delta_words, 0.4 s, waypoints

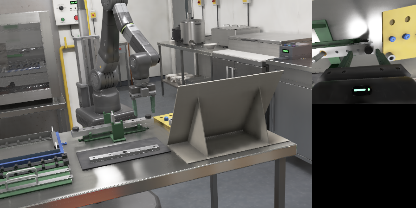R -85 443 1539, 2 100 1, 94 -2 33, 70. Base. Camera 524, -2 26 97, 100 8 0

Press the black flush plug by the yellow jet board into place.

R right 15 down 3 away 6 tipnear 1 tipleft 1 close 29 B500500500
